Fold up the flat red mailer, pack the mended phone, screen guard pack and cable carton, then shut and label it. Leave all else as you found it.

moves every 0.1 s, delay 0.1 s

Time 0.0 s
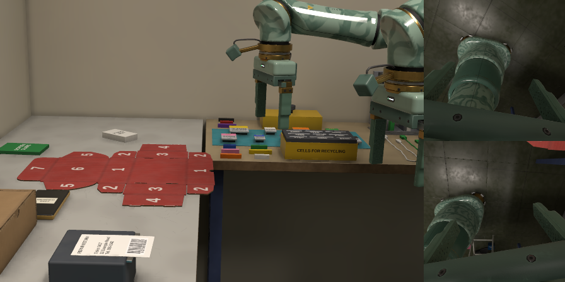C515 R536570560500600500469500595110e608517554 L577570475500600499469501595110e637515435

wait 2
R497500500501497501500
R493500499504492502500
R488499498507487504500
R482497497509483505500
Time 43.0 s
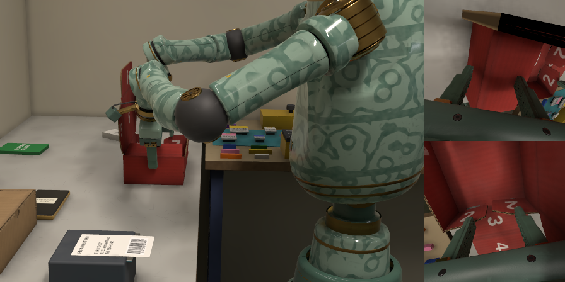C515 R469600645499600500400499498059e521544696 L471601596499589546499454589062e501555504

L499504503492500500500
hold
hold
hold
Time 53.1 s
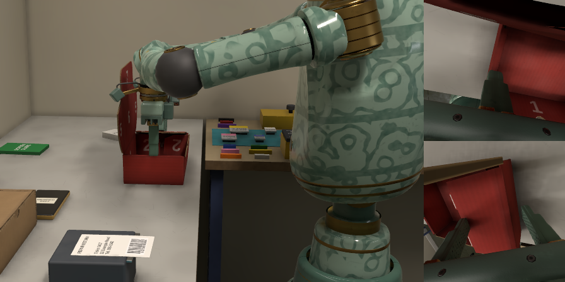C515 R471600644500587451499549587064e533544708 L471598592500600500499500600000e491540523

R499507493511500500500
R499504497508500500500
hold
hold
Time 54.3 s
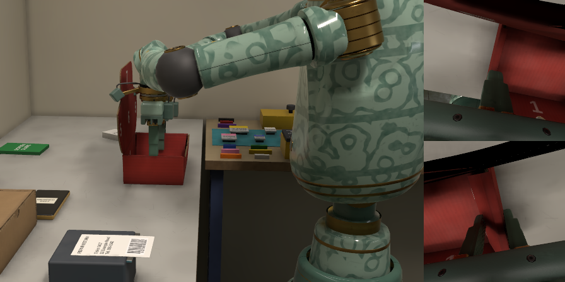C515 R471609644499600499500501600028e520541697 L471598592500600499499501600000e491540523

R500514504
R500511504500500500471
R500507505
R500504506
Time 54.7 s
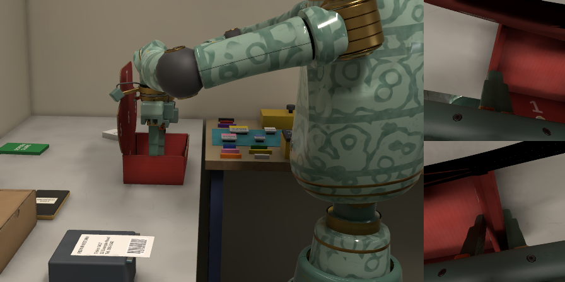C515 R471612645499600499499501600023e520543696 L471598592499600500499500600000e491540523

R500503504
R500501503
R500499504
R500499504
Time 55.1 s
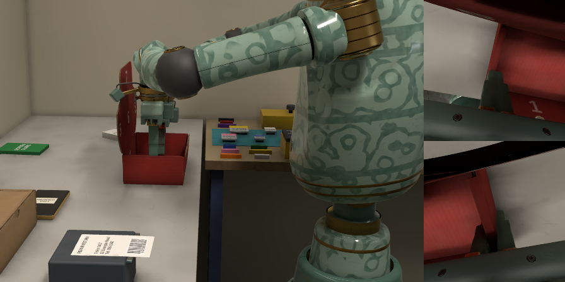C515 R471612646499600500500500600009e521543697 L471598592500600500499500600000e491540523

R500498504
hold
hold
hold
R500503502500499499507
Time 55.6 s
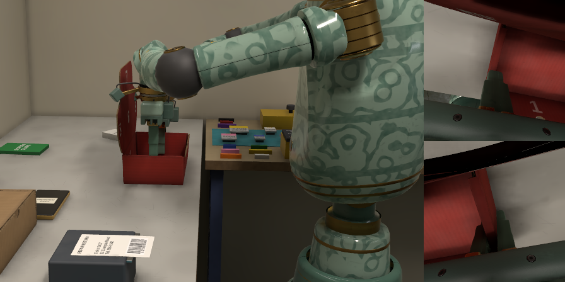C515 R471612647499600500500500600009e521543697 L471598592500600500499500600000e491540523

R500506501
R500510501
R500514501
R500515502
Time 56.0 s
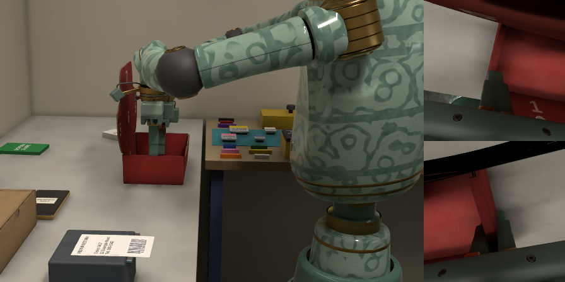C515 R471613647499600500500500600010e521543697 L471598593499600500499500600000e491540523

R500514502
R501512501
R501509501500500499514
R501506501
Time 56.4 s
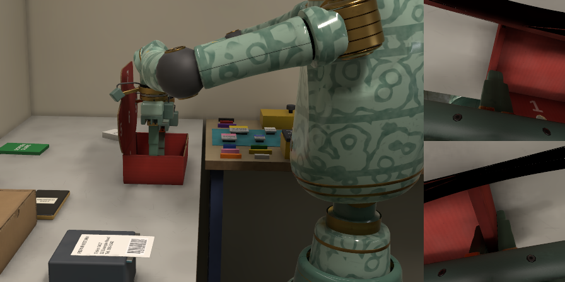C515 R471615647499600500500500600010e521544696 L471598593499600500499500600000e491540523

R501503501
R500498498
R500492498
R500478499
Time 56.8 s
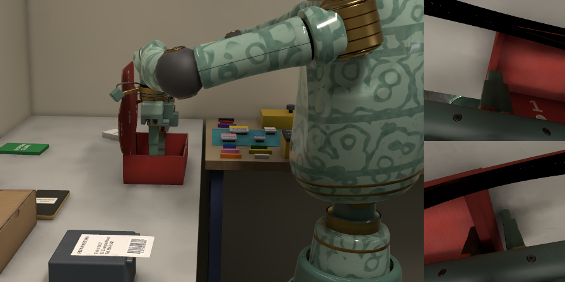C515 R471615647500600500500500600024e521544697 L471598593500600500499500600000e491540523

R500466500
R499460500
R499461500 L500504498
R500475499 L500488496
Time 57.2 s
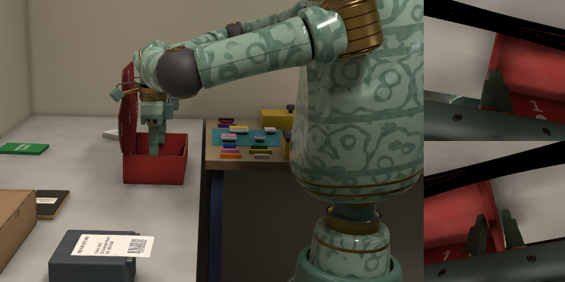C515 R471602647500600500500500600024e521537699 L471598593500600500499500600000e491540523

R500491498500500500476 L499472493500503500515e496486492
R500499497 L499473489501514501500
R501502498 L500486486502524501519
R500504499 L500493483502528502500
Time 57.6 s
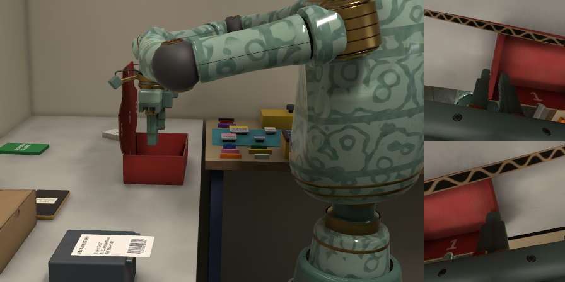C515 R471596646500600500500500600000e520534700 L471590590499600500508500600015e490536519

R500508500 L500496482502529502514
R501511500 L500498482502529502500
R501512499 L500498483502529502514
R501513500 L500498483502529502500e508511481
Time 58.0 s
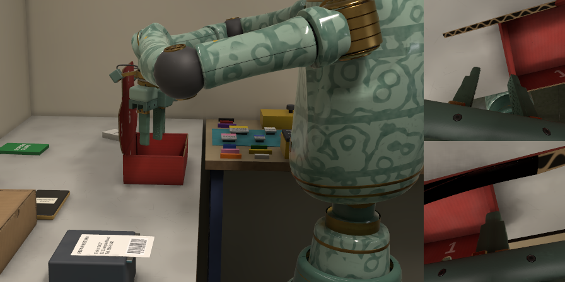C515 R471598646500600499500501600000e520536699 L470588582497600505550497587042e492539510

R501516500 L499498483502529502514e509511481
R501517501 L498499483502529502500e508509482
R501514501 L498499483502529502514e508507482
R501502501 L498498483501529502500e508506484
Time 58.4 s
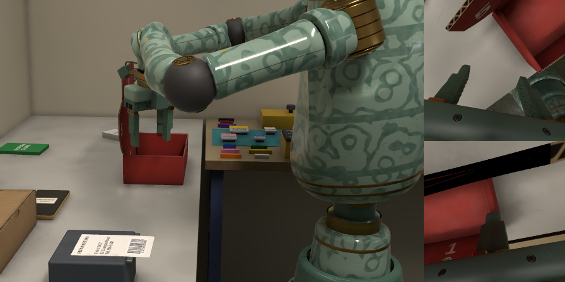C515 R471599646499600500500500600000e520536699 L471587574497599509582498557070e496543502

R501488500 L499497483501529502514e509506484
R500474497 L500496483502529502500
R501469494 L501497483502527502500
R501481496 L501499489501516501500
